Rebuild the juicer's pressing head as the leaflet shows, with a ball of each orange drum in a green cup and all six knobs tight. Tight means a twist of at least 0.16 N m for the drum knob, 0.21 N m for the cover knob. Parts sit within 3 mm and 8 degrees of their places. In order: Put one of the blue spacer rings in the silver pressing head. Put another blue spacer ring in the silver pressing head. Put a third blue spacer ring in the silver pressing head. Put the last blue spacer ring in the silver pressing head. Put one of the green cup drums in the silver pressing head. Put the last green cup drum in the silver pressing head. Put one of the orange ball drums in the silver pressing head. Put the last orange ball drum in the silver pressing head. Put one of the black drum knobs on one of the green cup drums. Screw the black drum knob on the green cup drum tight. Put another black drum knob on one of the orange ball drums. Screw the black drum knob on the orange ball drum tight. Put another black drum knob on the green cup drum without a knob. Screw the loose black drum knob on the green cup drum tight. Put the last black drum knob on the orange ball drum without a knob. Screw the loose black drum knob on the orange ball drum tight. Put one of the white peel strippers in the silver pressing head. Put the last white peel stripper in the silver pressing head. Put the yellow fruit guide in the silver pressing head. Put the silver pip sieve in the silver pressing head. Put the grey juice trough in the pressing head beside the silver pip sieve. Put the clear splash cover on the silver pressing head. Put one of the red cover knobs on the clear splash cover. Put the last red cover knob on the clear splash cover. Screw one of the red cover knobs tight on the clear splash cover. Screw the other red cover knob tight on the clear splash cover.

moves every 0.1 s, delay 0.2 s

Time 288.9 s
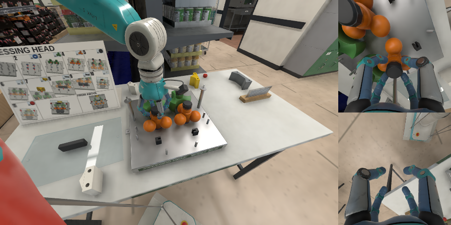C546 R613550254500600500464500593054t500466623i534500623m500534623r466500623e632485185 L487570318500600500554500416043t500528623i528500623m500472623r471500623e425481332 E530546

L499498499499444500500
L499498500500444500500
L499499500500444500500
L500499499500444499500
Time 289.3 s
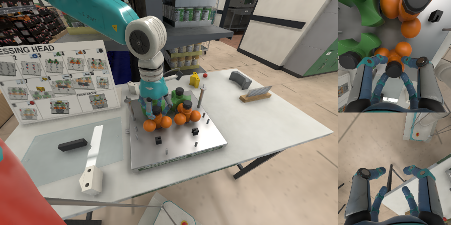C546 R613549254500600500464500593054t500466623i534500623m500534623r466500623e632484185 L487569318500600500599500483044t500528623i528500623m500471623r471500623e423485331 E530546

L500498499500443499500
L500498499500443500500e496510496
L500498500500444500500
L500498500500444500500
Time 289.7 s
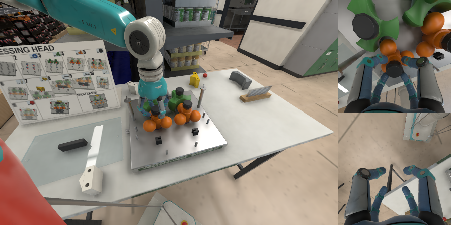C546 R613549254500600500464500593054t500466623i534500623m500534623r466500623e632484185 L487570318500600500579500562044t500528623i528500623m500471623r471500623e420491328 E530546

L499499499500443500500
L499499499500448500500t500496500i496500500m500504500r504500500
L499498499500468500500t500489500i490500500m500511500r511500500
L500498499500492500500t500496499i495500499m500505499r505500499
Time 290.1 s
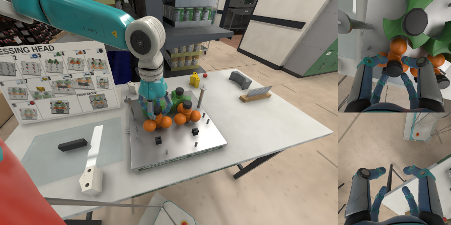C546 R613549254500600500464500593054t500466623i534500623m500534623r466500623e632484185 L487570318500600500507500600044t500528623i528500623m500471623r471500623e418496326 E530546

L500498500500522500500t500498500i498500500m500502500r502500500
L500499499500544500500t500497499i497500499m500503499r503500499
L500498499500554500500t500491498i490500497m500510497r510500497e505484507
L500498499500556500500t500487495i483500493m500517493r517500493
